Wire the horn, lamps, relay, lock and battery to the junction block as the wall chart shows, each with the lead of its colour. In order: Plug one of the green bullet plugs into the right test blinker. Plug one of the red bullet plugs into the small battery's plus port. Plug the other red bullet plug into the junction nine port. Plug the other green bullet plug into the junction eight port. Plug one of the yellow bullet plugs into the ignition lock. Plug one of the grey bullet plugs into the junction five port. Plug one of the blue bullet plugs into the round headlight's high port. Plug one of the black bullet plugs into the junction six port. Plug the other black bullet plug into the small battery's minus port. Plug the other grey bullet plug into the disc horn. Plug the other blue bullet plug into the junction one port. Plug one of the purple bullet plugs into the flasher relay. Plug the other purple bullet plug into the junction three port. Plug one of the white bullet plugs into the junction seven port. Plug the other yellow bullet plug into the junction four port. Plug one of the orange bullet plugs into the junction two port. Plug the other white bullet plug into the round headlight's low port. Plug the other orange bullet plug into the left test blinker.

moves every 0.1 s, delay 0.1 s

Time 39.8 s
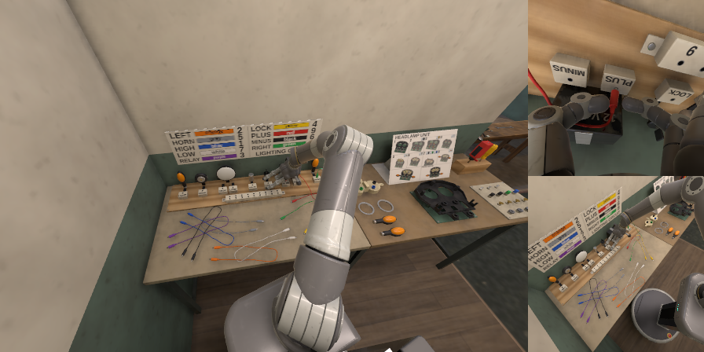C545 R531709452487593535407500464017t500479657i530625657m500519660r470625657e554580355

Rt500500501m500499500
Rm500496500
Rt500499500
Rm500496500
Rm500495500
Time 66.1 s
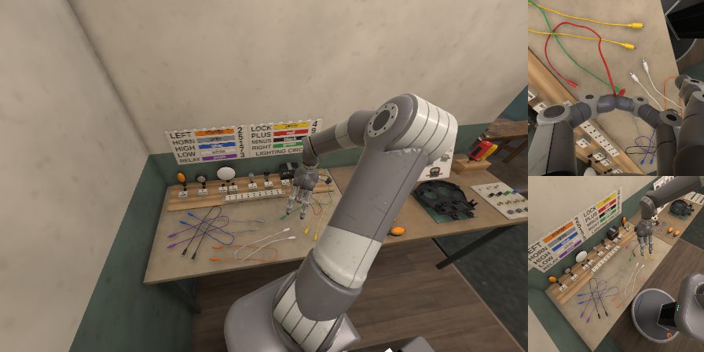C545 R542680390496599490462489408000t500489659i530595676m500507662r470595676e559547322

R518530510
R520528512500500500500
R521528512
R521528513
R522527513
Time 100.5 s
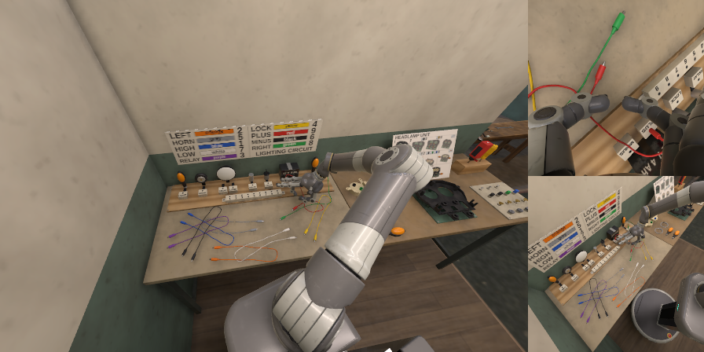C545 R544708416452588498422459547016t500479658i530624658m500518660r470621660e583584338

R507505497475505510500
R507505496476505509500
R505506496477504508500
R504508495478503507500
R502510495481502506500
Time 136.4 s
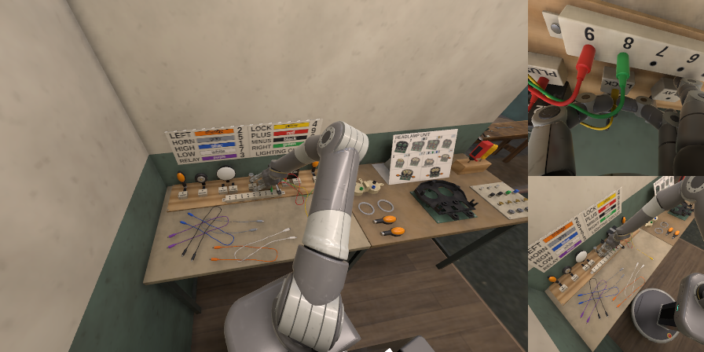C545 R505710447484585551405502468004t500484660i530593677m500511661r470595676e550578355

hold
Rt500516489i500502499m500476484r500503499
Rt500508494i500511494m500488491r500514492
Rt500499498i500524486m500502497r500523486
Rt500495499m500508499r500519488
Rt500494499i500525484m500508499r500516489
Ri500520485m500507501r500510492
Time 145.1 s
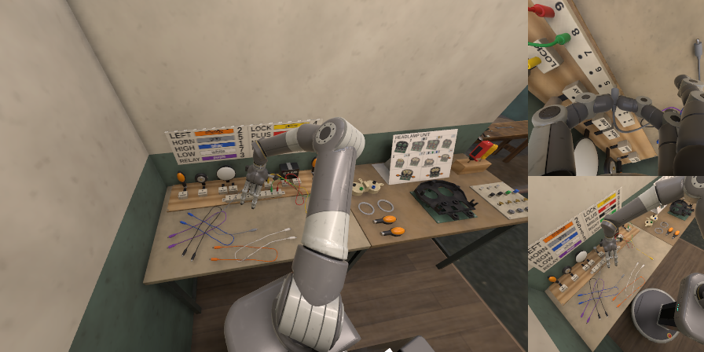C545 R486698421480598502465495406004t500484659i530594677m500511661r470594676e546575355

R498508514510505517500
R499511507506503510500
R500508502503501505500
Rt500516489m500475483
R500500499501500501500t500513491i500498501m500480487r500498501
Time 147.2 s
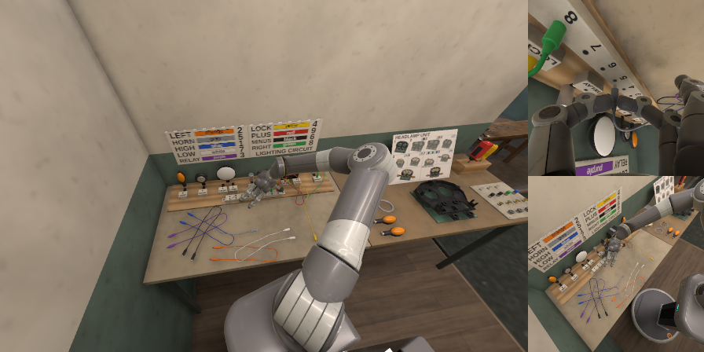C545 R486706427449583522459499409004t500484659i530595676m500511661r470594676e573591350

R500505500
R500503500
R500502499
R500502499
R500503500t500510494m500484490
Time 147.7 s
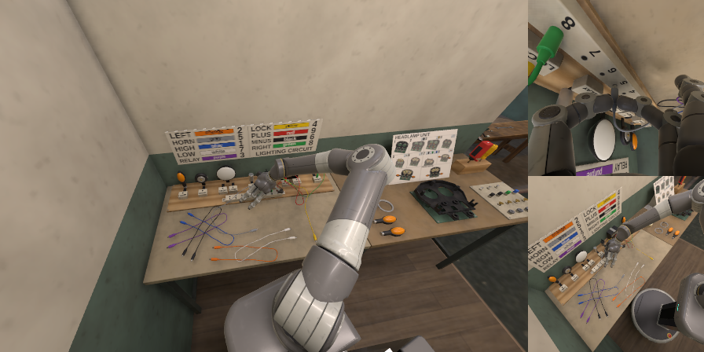C545 R485708427449583522459499409004t500484659i530595676m500511661r470594676e573593351

R500504500t500512493m500481488
R500505500t500514492m500479486
R500506499t500515490m500477484
R500507499500500500500t500516489m500475482
R500508499t500517488m500474481
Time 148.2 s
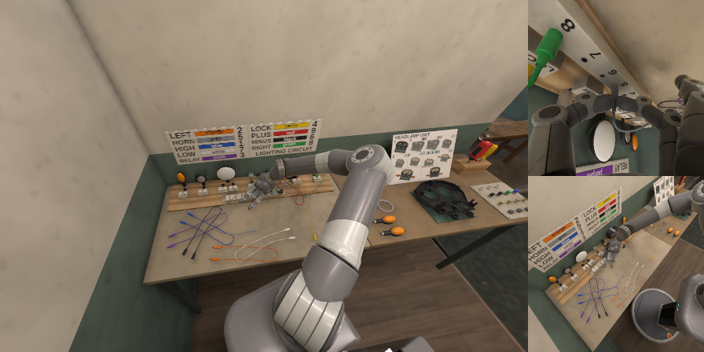C545 R485709427449583523459500409004t500484659i530595676m500511661r470594676e573593351

R500510499t500517489
R500510499
R499509499
hold
hold
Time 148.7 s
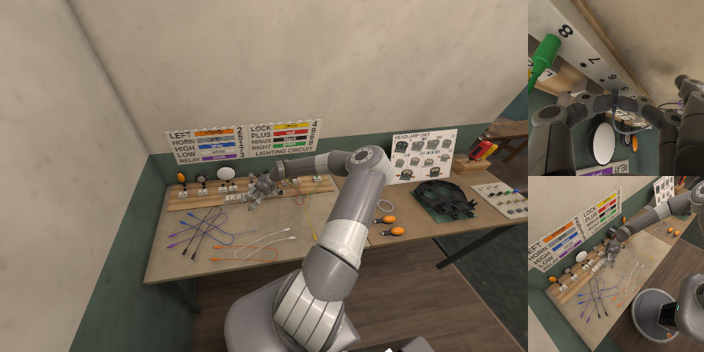C545 R485710427449583523459500409004t500484659i530595676m500511660r470594676e573595351

R500502500
R500499499
R499498500
Rt500516489i500499500m500476483
Rt500517489m500475483
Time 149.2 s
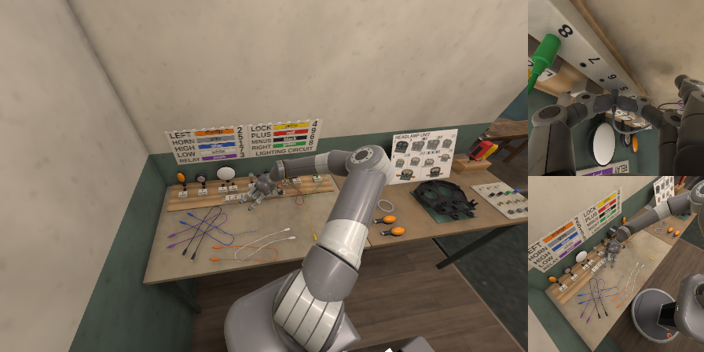C545 R486710427449583522459499409004t500484659i530594676m500511661r470594676e573594351

Rt500517488m500474482
Rt500513491i500501500m500480487
Rt500505497m500493496
Rt500499500i500500501m500501500
Rt500498500i500499500m500502500
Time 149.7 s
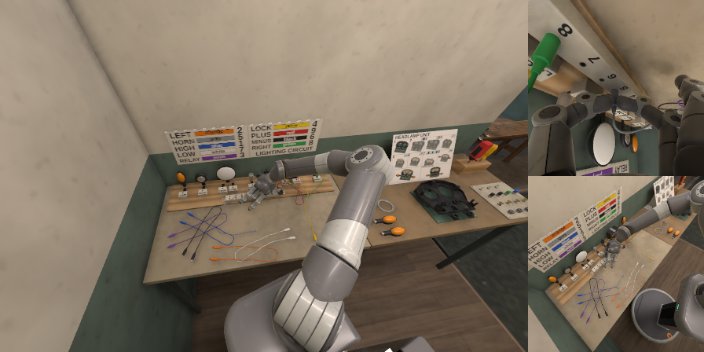C545 R485710427449583522459499409004t500484660i530595676m500511661r470594676e573594351

Rt500496500m500504500
Rt500495500m500505500
Rt500495499i500515492m500507499r500514493
Rt500498499i500517491m500505499r500520489
Ri500521488
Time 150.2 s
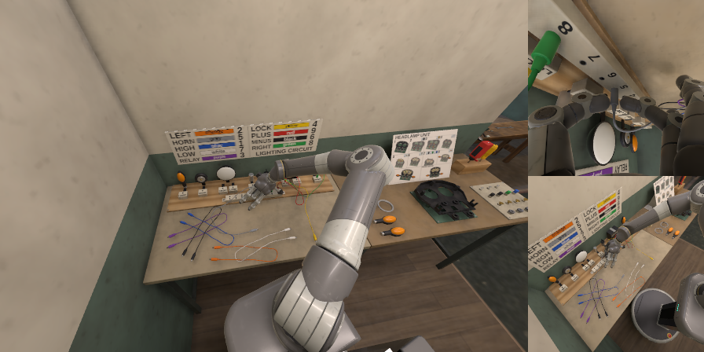C545 R485710427449583522459499409015t500479659i530600673m500517660r470601673e573594351

Ri500518488m500501500r500515490
R501500499i500514490r500512491
R503497498i500509493r500510492
R506492497500501500500
R507482493497506502500
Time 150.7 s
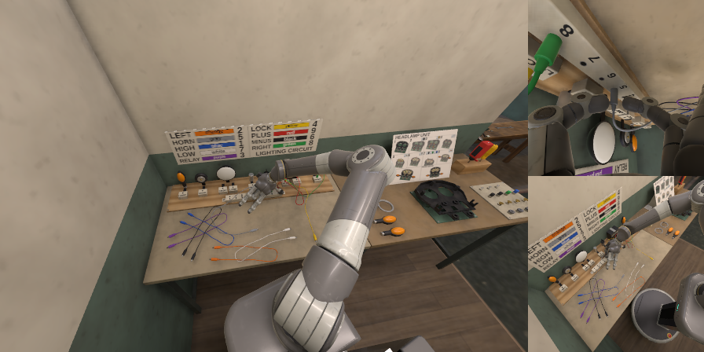C545 R486709426449583522459499409017t500479658i530624658m500519660r470623659e574594350

R503473489493512505500
R491467486489520508500
R477465484485526511500
R468469484483528512500
R464474485482529513500
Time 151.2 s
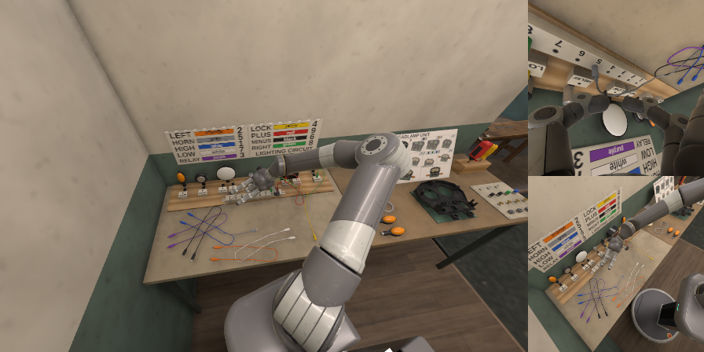C545 R481692419446580525431475432017t500479658i530624657m500519660r470624657e573579344

R462480486481529514500
R462484486481529514500
R462488485480529514500
R461491485479529515500
R461496485479528516500
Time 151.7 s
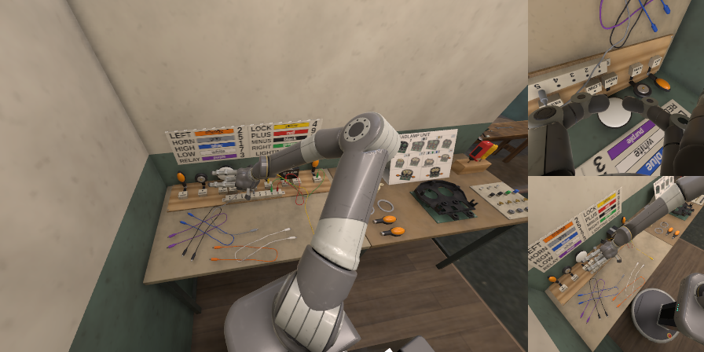C545 R460683411441575529421440494017t500479658i530624657m500519660r470624657e559566344

R461501486480528516500
R461505486479527515500
R461509485478527516500
R462515485479526516500
R463519486479525516500
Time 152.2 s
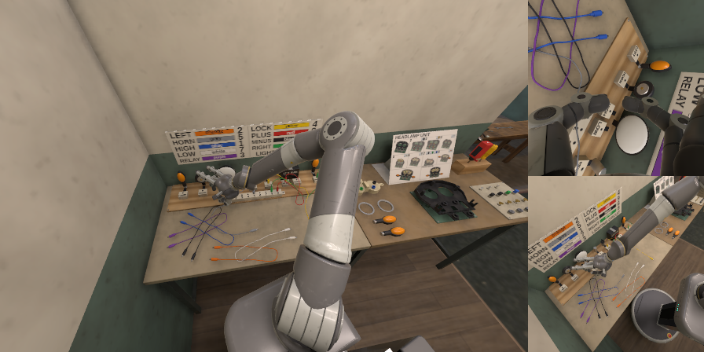C545 R438685404435569533456432559017t500479658i530624657m500519660r470624657e549568350

R463524486479524516500
R463528486479523516500
R464532487479522516500e496564525
R466534488481521515500e488560520
R470533490483518513500e487558515
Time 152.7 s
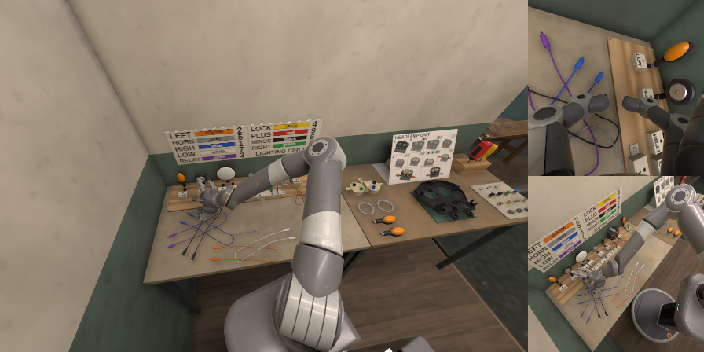C545 R417700396431563535509459591017t500479658i530624657m500519660r470624657e545595364

R475529493486514512500e493556510
R484521497491510508500e497545505
R491514500495506505500
R495507500
R499502500500501501500
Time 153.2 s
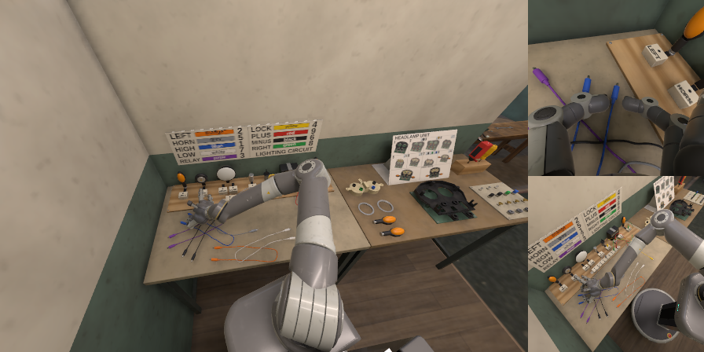C545 R407714394429560537533482592017t500479658i530624657m500519660r470624657e541621369

hold
hold
R496504504500499500500
R491509507
R489514507501499500500
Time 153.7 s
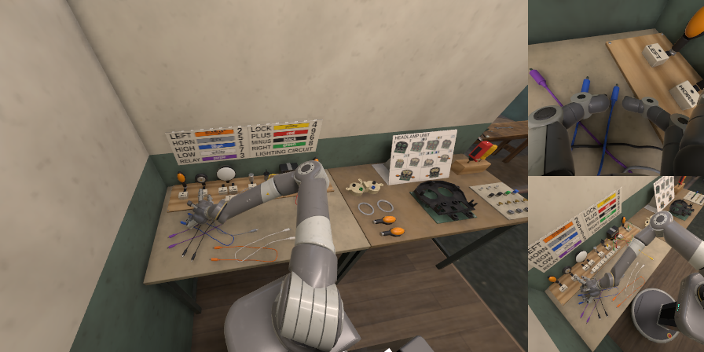C545 R405715395429560537533482593017t500479658i530624657m500519660r470624657e540623369

R490515506
R494512505
R497508502500500501500
R499506500t500501499
R500505500t500505499m500496500
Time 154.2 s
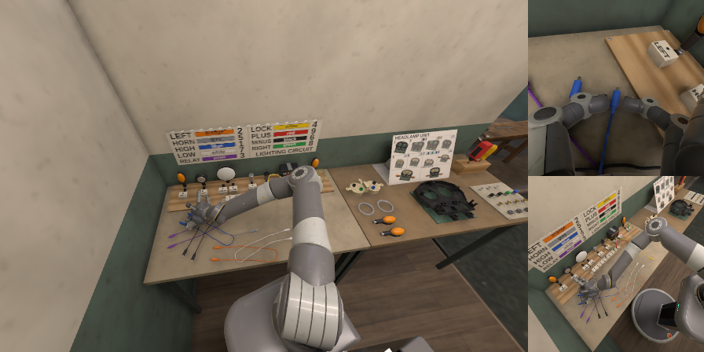C545 R401721397428559537533481593017t500479658i530624657m500519660r470625656e536630369

Rt500505500m500495500
R501505501m500495500
Rt500504500m500495500
Rt500504500m500495500
Rt500504500m500495500
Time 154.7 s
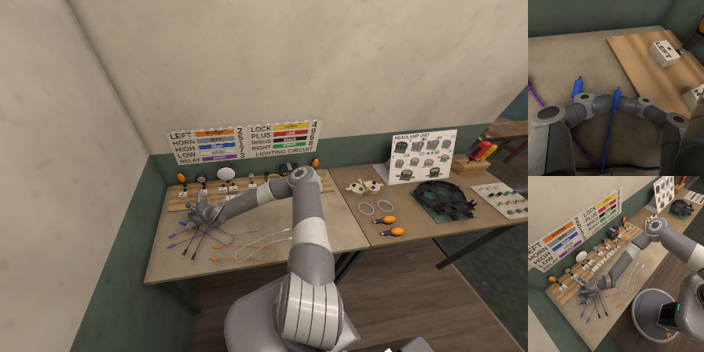C545 R401721397428559537532481593007t500483658i530624657m500513660r470627655e536630370

Rt500499500m500499500
Rt500506496i500498501m500490494r500495505
Rt500512493i500495504m500481488r500493506
Rt500516490i500492506m500474482r500493506
Ri500492506r500493507
